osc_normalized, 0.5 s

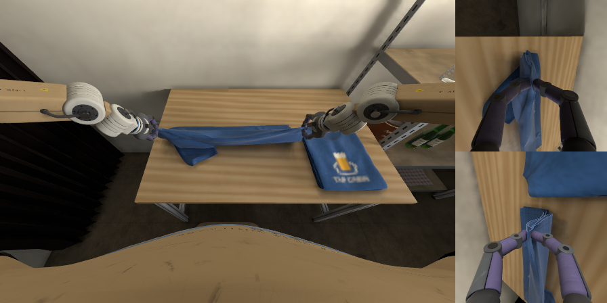R 519 -326 151, 57 0 -82, -82 1 -57, 1, tips 0 -11 144, 0 7 143. L 510 304 152, 57 0 -82, 82 -1 57, 0, tips 0 10 144, 0 -6 144. Base. Head 0 57. Camera 88 0 646, 54 0 -84, 0 -100 0

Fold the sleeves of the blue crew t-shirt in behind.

[-0.032, 0.000, -0.051, -0.002, 0.010, 0.000, 1.00, 0.000, 0.000, 0.000, 0.000, 0.000, 0.000, -0.036, -0.002, -0.052, 0.000, 0.023, 0.000, 1.00, 0.000, 0.000, 0.000, 0.000, 0.000, 0.000, 0.000, 0.000, 0.000, 0.000, 0.000]
